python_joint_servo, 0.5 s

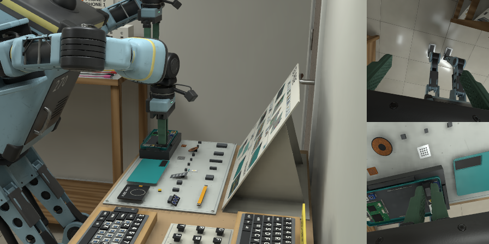R joints 133 40 -112 115 -84 74 73, 453 -172 907, 0 0 -100, -1 -100 0, 11. L joints 140 57 -77 131 122 -105 80, 329 231 1105, 0 0 -100, 0 -100 0, 110. Torso joints 401. Base. Camera 756 -1616 1405, -16 94 -29, 98 17 1
right.servo_j([2.315, 0.698, -1.954, 2.004, -1.469, 1.296, 1.266])
right.gripper.move(0.011)
left.servo_j([2.447, 0.993, -1.347, 2.288, 2.121, -1.828, 1.394])
left.gripper.move(0.110)
torso.move(0.401)
base.move(0.000, 0.000, 0.000)

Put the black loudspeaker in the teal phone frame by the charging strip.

right.servo_j([2.298, 0.693, -1.962, 2.000, -1.486, 1.284, 1.270])
right.gripper.move(0.008)
